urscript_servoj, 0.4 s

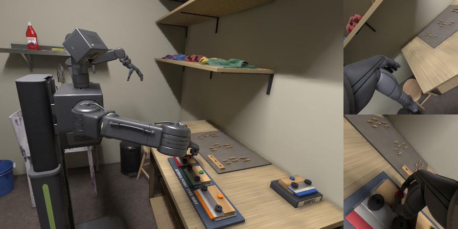R joints 87 43 -106 109 44 -63 80, 546 -133 48, 0 0 -100, 100 4 0, 8, tips 15 24 91, 15 52 92, 5 38 53, -9 36 47, -18 35 43. L joints 39 119 -16 109 115 -70 10, 378 449 372, 0 0 -100, -100 0 0, 81, tips 13 10 103, 18 -89 104, 3 -90 105, -11 -90 102, -24 -88 86. Torso joints 667. Base. Camera 95 -868 559, 39 87 -31, 92 -39 6
servoj([1.5260, 0.7437, -1.8452, 1.9001, 0.7697, -1.0924, 1.3966]) # right
rq_move(231) # right
set_thumb([0.015, 0.024, 0.091]) # right
set_index([0.015, 0.052, 0.092]) # right
set_middle([0.005, 0.038, 0.053]) # right
set_ring([-0.009, 0.036, 0.047]) # right
set_little([-0.018, 0.035, 0.043]) # right
servoj([0.6786, 2.0736, -0.2710, 1.9006, 2.0009, -1.2153, 0.1737]) # left
rq_move(0) # left
set_thumb([0.013, 0.010, 0.103]) # left
set_index([0.018, -0.089, 0.104]) # left
set_middle([0.003, -0.090, 0.105]) # left
set_ring([-0.011, -0.090, 0.102]) # left
set_little([-0.024, -0.088, 0.086]) # left
set_torso([0.667])
set_base([0.000, 0.000, 0.0000])

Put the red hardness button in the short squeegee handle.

servoj([1.5213, 0.7420, -1.8460, 1.8988, 0.7639, -1.0915, 1.4001]) # right
rq_move(255) # right
set_thumb([0.015, 0.029, 0.089]) # right
set_index([0.016, 0.046, 0.089]) # right
set_little([-0.018, 0.034, 0.043]) # right
set_base([0.000, 0.000, -0.0001])
